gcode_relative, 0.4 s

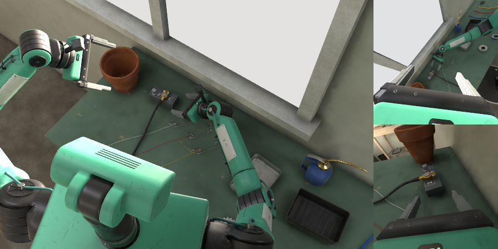R 701 47 37, 36 76 -53, 90 -43 0, 83. L 513 196 484, 37 -64 -68, -90 -7 -42, 110. Base. Camera -120 -200 1409, 47 13 -87, 21 -98 -4

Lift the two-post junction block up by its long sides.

T1 G91 G1 X14.9 Y31.3 Z-10.1 A1.4 B-0.7 C6.2 S75.0
T2 G91 G1 X-0.4 Y0.1 Z0.1
